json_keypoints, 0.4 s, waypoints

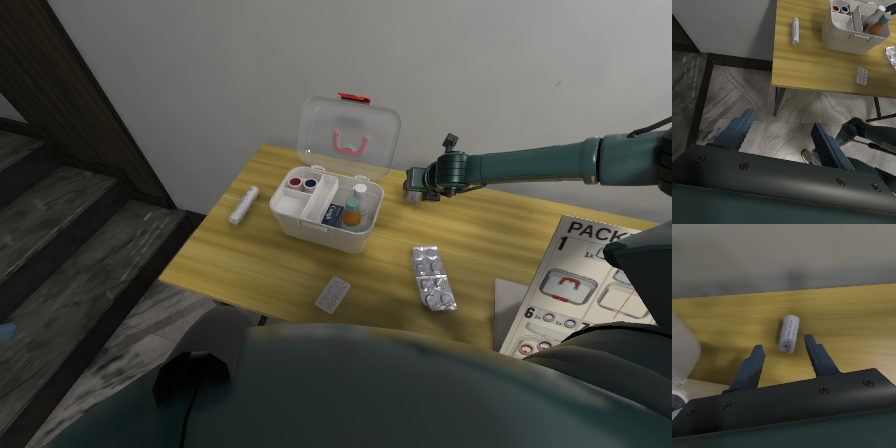R 545 -404 821, 59 -18 -78, -38 -92 -8, 56. L 377 350 988, 45 -45 -77, -71 -71 1, 80. Base. Head -19 51. Camera 101 -25 1347, 59 -21 -78, -33 -94 0
{"right": {"points": [474.2, -382.6, 915.5, 559.8, -369.0, 824.2, 531.0, -439.2, 818.5]}, "left": {"points": [323.7, 404.3, 1080.9, 341.9, 314.5, 988.8, 412.5, 385.1, 988.0]}, "base": [0.0, 0.0, 0.000], "head": [-0.334, 0.893]}

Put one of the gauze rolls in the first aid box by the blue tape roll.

{"right": {"points": [477.2, -383.0, 908.6, 563.8, -372.2, 817.9, 532.7, -441.4, 811.9]}, "left": {"points": [323.7, 404.4, 1080.7, 341.9, 314.5, 988.6, 412.5, 385.1, 987.8]}, "base": [-0.1, 0.0, 0.000]}
